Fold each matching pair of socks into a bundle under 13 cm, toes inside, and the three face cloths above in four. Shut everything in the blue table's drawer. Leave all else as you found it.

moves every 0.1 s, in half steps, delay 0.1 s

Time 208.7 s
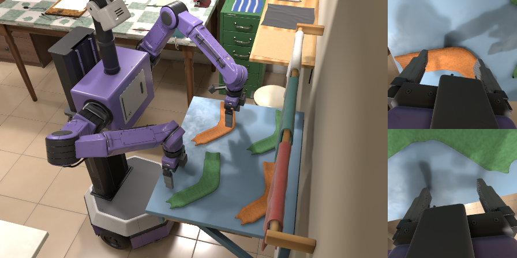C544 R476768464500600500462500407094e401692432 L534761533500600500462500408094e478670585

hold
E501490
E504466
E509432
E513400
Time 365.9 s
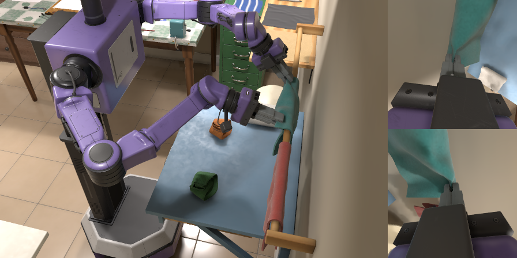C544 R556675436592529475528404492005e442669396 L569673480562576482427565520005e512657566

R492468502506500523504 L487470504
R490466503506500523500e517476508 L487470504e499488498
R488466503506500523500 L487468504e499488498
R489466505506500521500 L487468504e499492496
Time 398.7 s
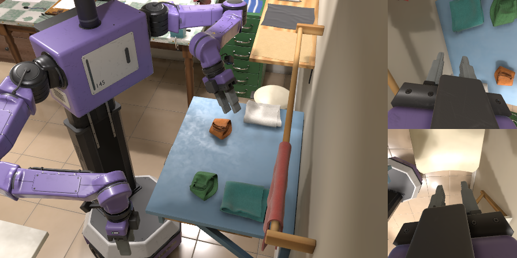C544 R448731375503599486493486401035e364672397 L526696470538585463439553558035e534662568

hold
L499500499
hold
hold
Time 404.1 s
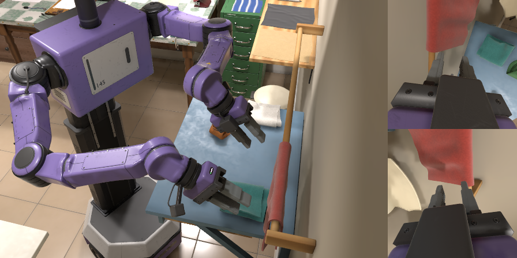C544 R524678370583552478550415486035e398671399 L536676416562577484426564520035e515649507

R528488492497502491500e521500508 L533490485499500496500
R527490494497502491500e522506509 L533490485
R527490494497500491500e522504509 L533492488
R526492495497500491500 L530492488
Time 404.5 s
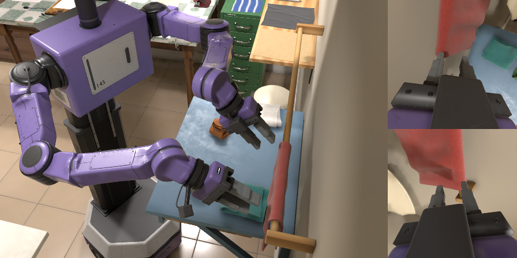C544 R529677369585547477546412488035e403672400 L542674414564575483427566519035e513648505

R524492493499500493500 L526494489499500499500
R520494495499500493500 L524494491
R516494496 L519494493
R509496497499500496500 L513496496499502499500
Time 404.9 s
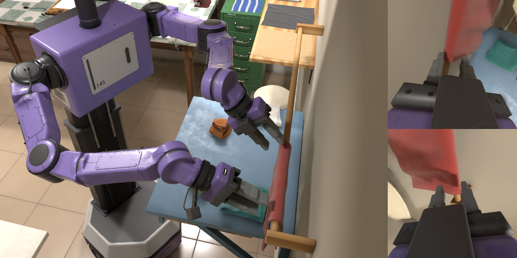C544 R533675367587543477542410489035e406672402 L547673412564575483427566519035e511648504

hold
hold
hold
hold
hold
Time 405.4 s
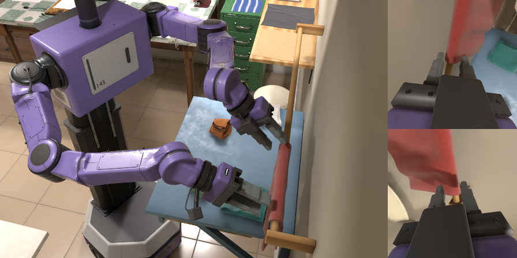C544 R534675367588542477541409489035e407672402 L548672411564575482428567519035e511648504

R504502499500500503500 L503504497
R509504497501500504500 L504508496501500501500
R514504495503500509500 L509512495501500504500
R516506493503500509500 L510514493
R519506493503500511500 L513514493501500504500
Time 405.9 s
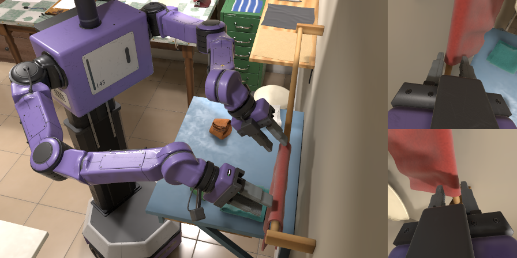C544 R535676367587544477543410488035e409671403 L549674411564575483427566520035e510648503

R517510495503500511500 L511514492501500504500
R517506495503500511500 L510514490501500504500
R514508495503500509500 L510514493500500506500
R513506496501502507500 L509512495501500504500
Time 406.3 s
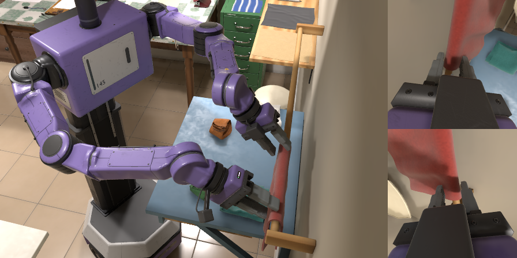C544 R538677365583551478549414487035e415667406 L551676409561577484426564520035e508648500

R510506496501502507500 L507510496501500504500
L504506496
hold
hold
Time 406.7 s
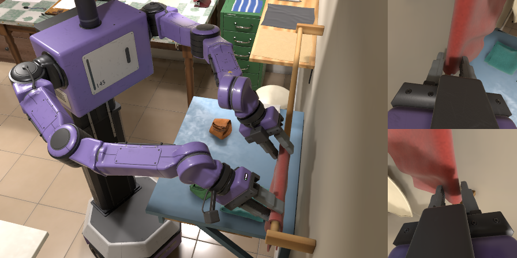C544 R540678365581554478552416486035e420665408 L553678408559579484424561521035e505649499

R500500500
hold
hold
R500500500500500500497 L500500500500500500497
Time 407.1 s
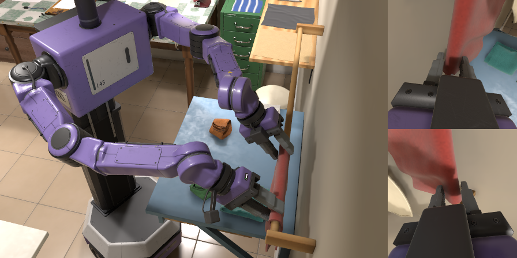C544 R540678365581554478553416486035e420665408 L553678408559579484424561521035e505649498

hold
R500500500500500500497 L500500500500500500497
hold
R500498500500500500497 L500498500500500500497
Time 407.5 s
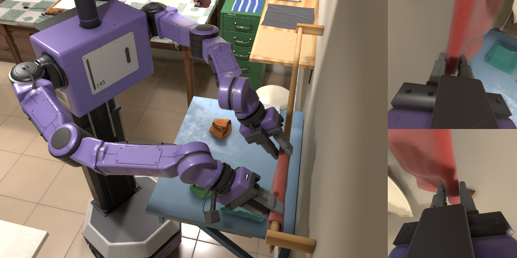C544 R540678365581554478553416486029e420665408 L553678408559579484424561521029e505649498

hold
R499500501500500500497 L499500501500500500497
L499500501
R499500501500500500497 L499500501500500500497
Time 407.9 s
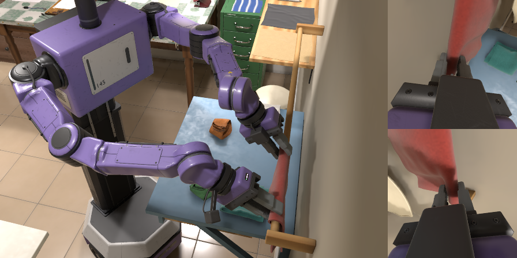C544 R541678365581554478553416486024e420665408 L553678408559579484424561521024e505649498

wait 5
R499498501 L499498501
R497498500 L497496500
R496496501 L496496501
R494496503 L496494501
R493494501 L494492503
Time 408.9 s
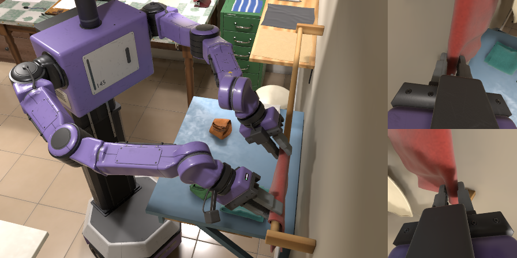C544 R540678365581555478553416486023e420665408 L553678408559579484424561521023e505649498

R491494503
R491494503 L493490504
R491494503500500500497 L494492503
L496494501500500500497
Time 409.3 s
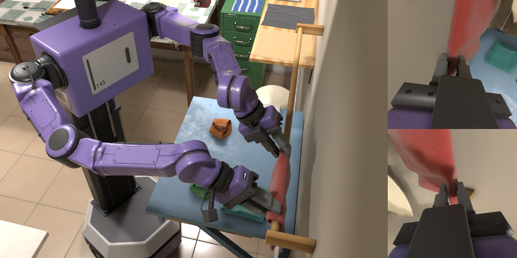C544 R539677365581554478553416486021e419665407 L552677408559579484424561521021e505648499

R497498500500500500497 L497498500
R499498501 L497498500500500500497
R496498501500500500497 L497496500
R496498501 L497496500500500500497
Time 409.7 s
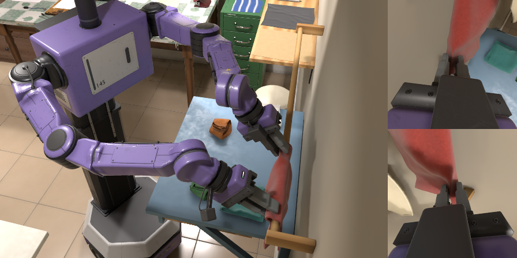C544 R539677365581554478552416486015e417665407 L551676409559579484424561521017e506648499

R496498501500500500497 L499496501
L499498501500500500497
R500500500500500500497
L500500500500500500497
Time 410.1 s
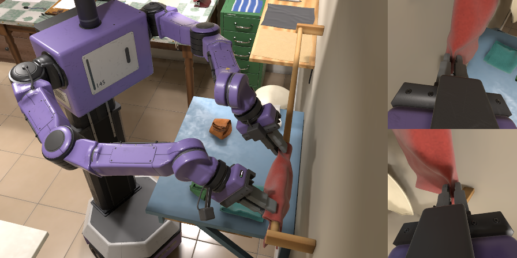C544 R538676365581554478552416486010e417665406 L551676409559579484424562521012e506648499

R500500500500500500497
L500502500500500500497
hold
hold
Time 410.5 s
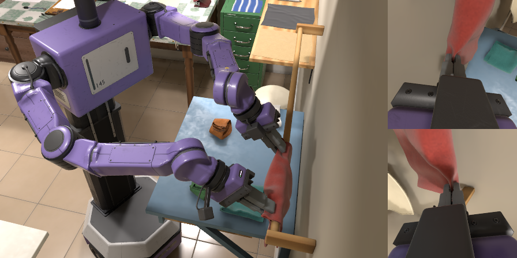C544 R537676365581555478553416486007e416665406 L550675409560578484424562521006e506647499

hold
hold
L503504500501500501507
hold
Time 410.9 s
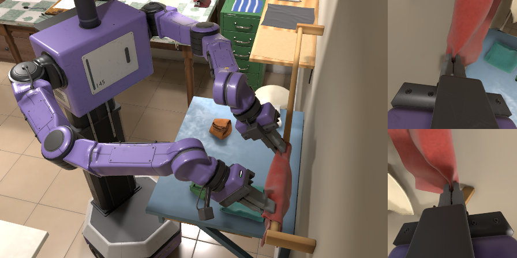C544 R537676365581555478553416486007e416665406 L550675409560578484424562521006e506648499

hold
hold
hold
R501492501501500501497 L501498501499500501504
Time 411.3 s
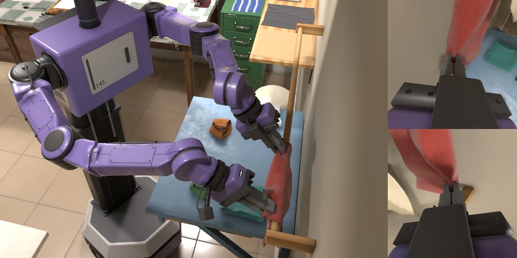C544 R537676365581555478553416486007e417665406 L550675409560579484424562521006e506647499

R499486501501500504500 L499490501
R497478503501500507500 L494482503499500499500
R494478503501500510500e511482506 L491476503
R491472503504500510500e513484510 L489474505
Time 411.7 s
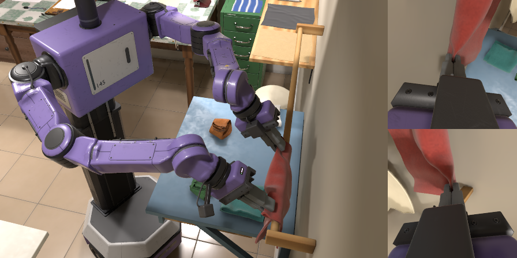C544 R537674366579557478555418485005e417663406 L550673409560579484424562520005e506647500

R489470503504500510504e514478509 L487470507e500494500
R489470503503500511500e513474510 L486468505
R489470503503500511500 L486470505500500497500
R489468505503500511500 L486468505
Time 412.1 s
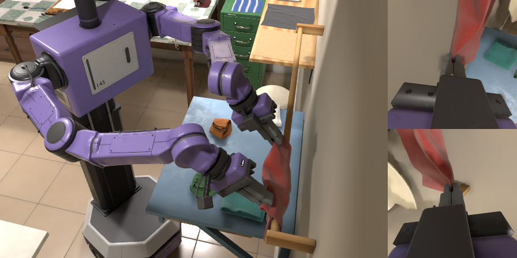C544 R535669366575562480560422484005e419659408 L548668410560578484424562520005e506645500

R486466505503500511500 L484468507
R483462505503500511500 L483464505500500497500
R483460505504500510500 L480462505499500496500
R483458505504500510500 L480460505
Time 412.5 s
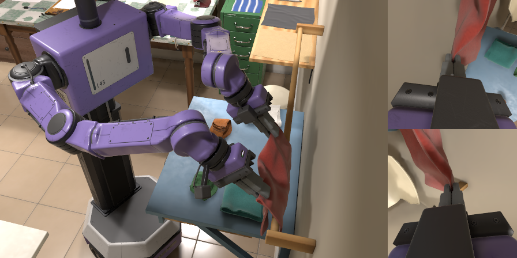C544 R533663367571568481565426482005e421654409 L545662411562577483426564520005e506643501

R480458505501500510500 L481462507499498496500
R479460507501500510500 L481462507499498496500e494486503
R477462508503500509500 L479464507499500496500e497488503
R476466507503500509500 L476468507e497492500
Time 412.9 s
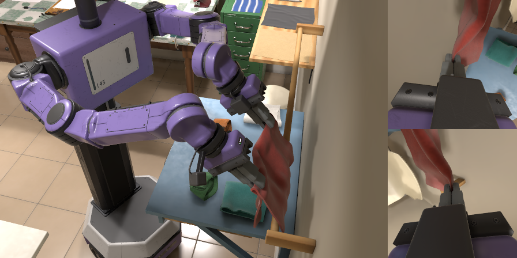C544 R529655368567572482570431482005e422648411 L541655412564575483427566519005e505639501

R476470507 L477472508
R474476508501500504500 L476476509
R471478511 L474478511
R469480513500502503500 L473480512500502500500
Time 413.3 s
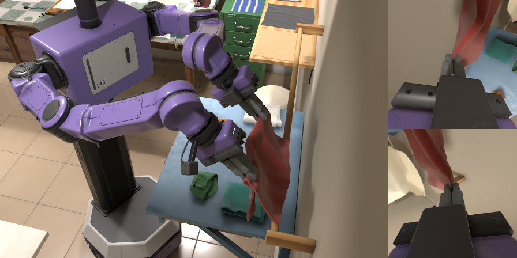C544 R525650369565574482572433481005e421645410 L537650413564575482428567519005e505638502

R467482515500504503500e474512481 L470482515
R467484518e471514481 L471484519501504501500
R466486519501504501500 L473486521501504501500
R464490520501506501500 L475488521501506501500
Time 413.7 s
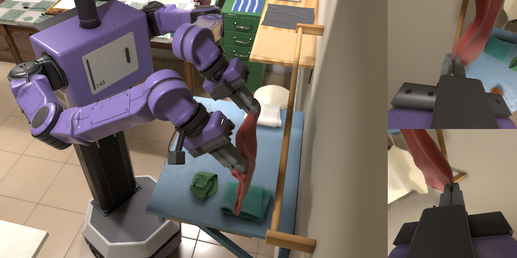C544 R519647372564575481572433479005e416647407 L532647416564575481428566521005e507636504

R464494523503506503500 L475492521501506501500
R465498528503508503500 L481498524501508501500
R465500533501508501500 L484502527501510501500e529506528
R465504539500512503500 L488504534500512503500e536510532
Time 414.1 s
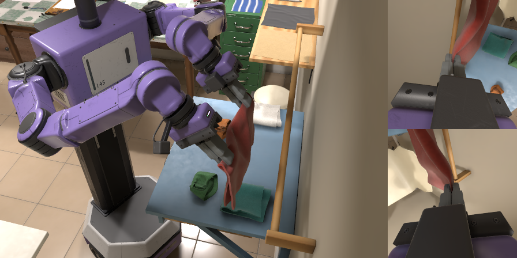C544 R513646376562575479571434476005e409648403 L528646420563575479429566524005e510634507

R466504546500514503500 L492506538500514503500
R466506552503518503500e473504490 L493506542501518501500
R468508556501520501500 L495508547501520501500
R468510559501520501500 L495508547501520501500
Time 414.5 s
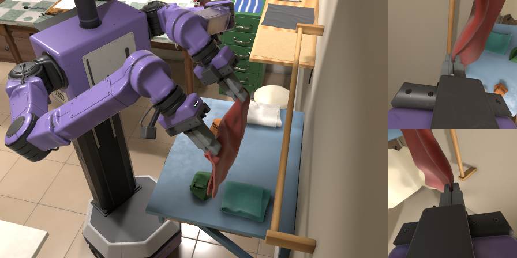C544 R506647384559576473569435469005e403648400 L526647426560576473431565531005e517636514

R469510560501520501500 L496510548503518503500
R470510564503518503500 L497510549503518503500
R472512569503520503500e494484500 L500512552503520503500e534524553
R473512576504520504500e501482504 L500514558503520503500e536530557
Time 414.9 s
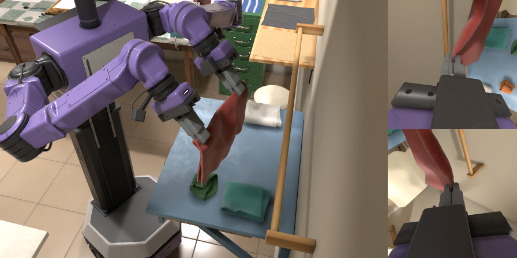C544 R501649395555576466565435461005e398647399 L525649435555576467434565539005e524639524

R476516582504522504500 L503516561503520503500
R477516583503520503500 L504516562503520503500
R478516579501520504500 L503516558503520503500
R480514569503516503500e514472512 L502514551503518503500
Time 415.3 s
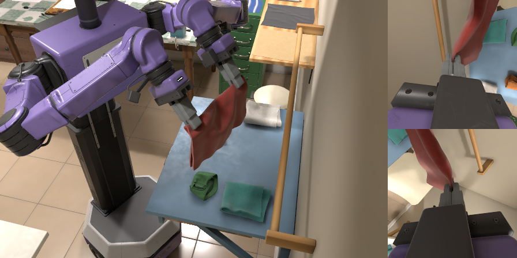C544 R496651409550577461561437452005e398643399 L526651446549577460439563548005e530644535

R485510556503514503500 L501512541503514503500
R491508534 L501508524
hold
R499502501501502501500
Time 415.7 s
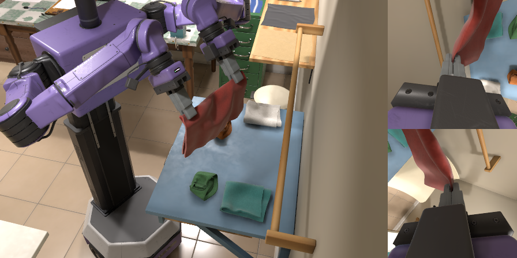C544 R494653418545578458558438447005e400638401 L526653453545579458442562553005e533647544

L499500499
R499498499
hold
hold
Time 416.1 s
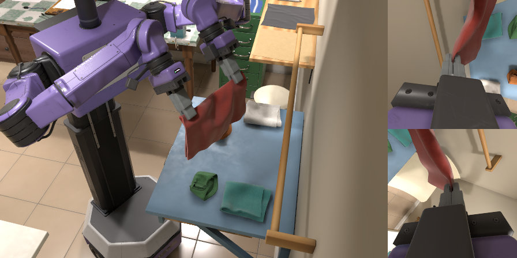C544 R494653418545579458558439446005e401638402 L526653452545579458442562553005e533647544

hold
hold
hold
R499498501
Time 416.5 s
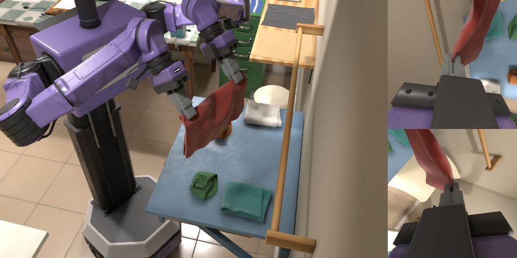C544 R494653418545579458558439446005e401638402 L526653453545579458442562553005e533647544

hold
hold
hold
hold
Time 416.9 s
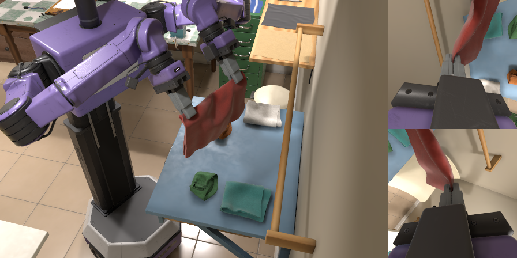C544 R494653418545579458558439446005e400638402 L526653453545579458442562553005e533647544

hold
R500500500
hold
hold
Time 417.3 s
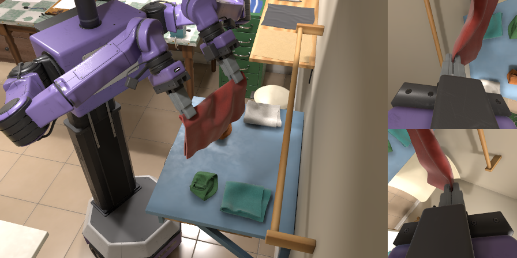C544 R494653418545579458558439446005e400638402 L526653453545579458442562553005e533647544

B500500501
B500500508
B500500521
R501500501 L503498503 B500500536
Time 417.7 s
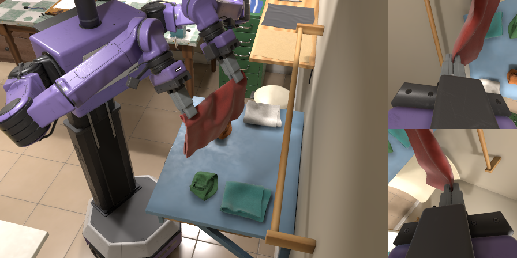C544 R495653419545579459559439447005e401638402 L527653454546579459441562552005e533647545

R504500504 B500500550
L504500507 B500500561
L502500506 B500500569
R501498504 B500500573
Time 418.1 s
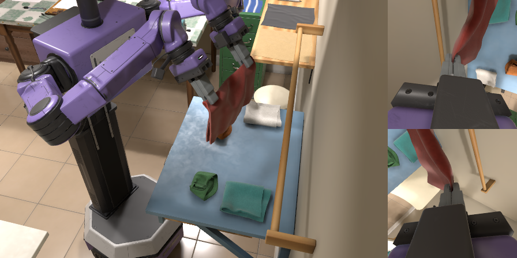C544 R510653434551579466566439457005e418638402 L536653474552579466434562543005e529647562

B500500574
B500500571
R500500500500498500500 B500500565
R499500498 B500500556
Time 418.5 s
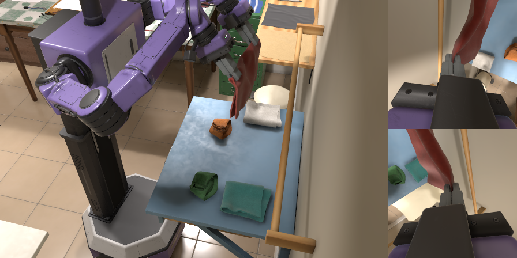C544 R527653459557579478574439472005e444637407 L544653503558579478426562528005e518647587

B500500544
B500500530
R496500495 L498500494 B500500515
hold
